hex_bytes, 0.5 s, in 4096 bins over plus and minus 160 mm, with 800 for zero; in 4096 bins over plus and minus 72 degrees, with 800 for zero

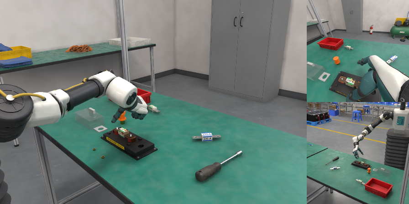R -113 385 897, -42 79 45, 74 0 68, 96, tips 15 -12 123, 23 102 126, 6 106 125, -10 40 66, -21 39 59. Base. Camera 513, -1 35 94, 100 4 0

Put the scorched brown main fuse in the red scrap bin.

7467FDA6F8008008004497FE8DD81380574881B80B722801800800800800800800800800800
